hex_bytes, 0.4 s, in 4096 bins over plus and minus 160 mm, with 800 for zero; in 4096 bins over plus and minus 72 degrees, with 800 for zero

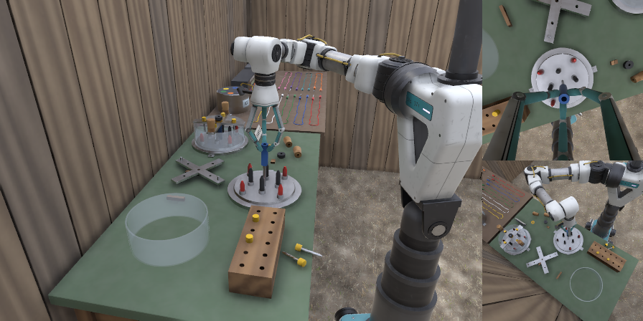R 62 465 1002, 0 100 3, 88 -1 47, 15, tips 0 -12 199, 14 9 199, -12 8 198. Base. Camera 625, -1 45 89, 100 2 0

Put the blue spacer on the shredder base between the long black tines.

7FF803911800800800FF1800800800800800800800800800800800800
